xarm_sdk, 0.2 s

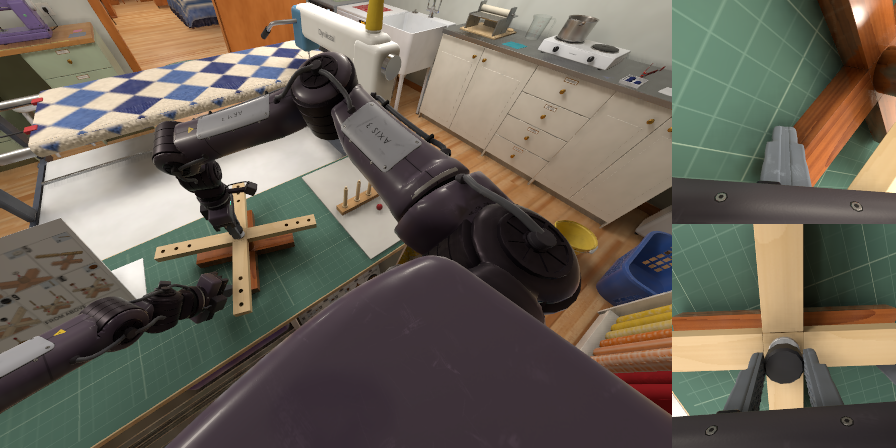R 570 -95 127, 0 0 -100, -90 43 0, 34. L 474 4 21, 17 -55 -82, 24 -78 57, 0. Base. Head -44 54. Camera 110 -50 657, 42 -41 -81, -69 -72 0
right.set_servo_cartesian([569.7, -95.3, 126.8, 180.0, -0.1, -115.6])
right.set_gripper_position(264)
left.set_servo_cartesian([474.4, 3.9, 20.6, 145.1, -0.1, 17.1])
left.set_gripper_position(0)
base.move(0.0, 0.0, 0.0)
head.move(-43.8, 54.1)

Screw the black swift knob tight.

right.set_servo_cartesian([569.1, -95.8, 124.1, 179.9, -0.1, -144.1])
right.set_gripper_position(1)
left.set_servo_cartesian([474.8, 4.1, 20.4, 145.0, -0.1, 17.1])
